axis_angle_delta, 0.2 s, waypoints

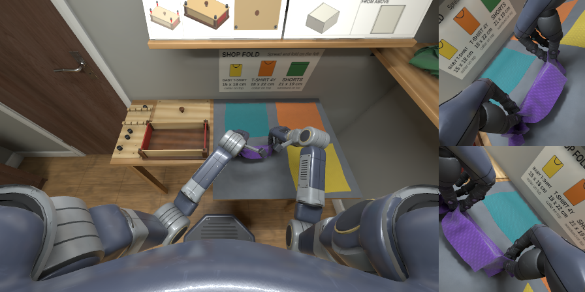R 472 -245 88, 0 0 -100, 92 38 0, 0, tips 16 38 125, 22 51 126, 8 52 127, -13 47 121, -27 49 109. L 454 -99 89, 0 0 -100, -92 38 -1, 0, tips 16 -38 125, 21 -53 126, 9 -52 126, -13 -47 121, -28 -48 109. Base. Head 0 60. Camera 100 -1 724, 50 0 -87, 0 -100 0

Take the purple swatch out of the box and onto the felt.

right position: -1.5 0.0 -1.3; rotation: 0.04 -0.98 -0.19 0.7; thumb: 0.4 3.9 -2.1; index: -0.3 -2.3 -1.2; middle: -0.3 -1.4 -0.8; ring: 0.0 0.0 0.0; little: 0.0 0.0 0.0
left position: -1.5 0.0 -1.3; rotation: -0.28 -0.83 -0.48 0.1; gripper: 0.1; thumb: 0.4 -3.9 -2.1; index: -0.2 2.3 -1.1; middle: -0.3 1.2 -0.6; ring: 0.0 -0.1 0.1
base: 0.0 0.0 0.0
